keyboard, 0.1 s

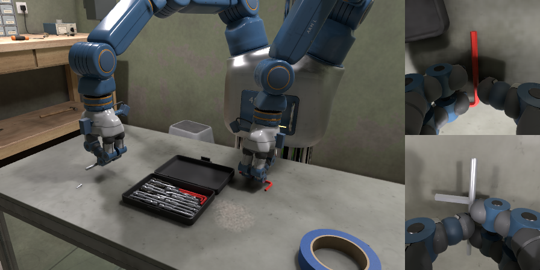R -221 309 628, 0 100 0, 85 0 -52, 0, tips 0 -10 108, 15 7 111, -15 7 111. L 136 334 609, -6 99 -9, 59 11 80, 7, tips 0 16 108, 16 -14 109, -16 -14 110. Camera 1063, 1 37 93, 100 -2 0

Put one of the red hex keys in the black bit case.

L> f2 z5
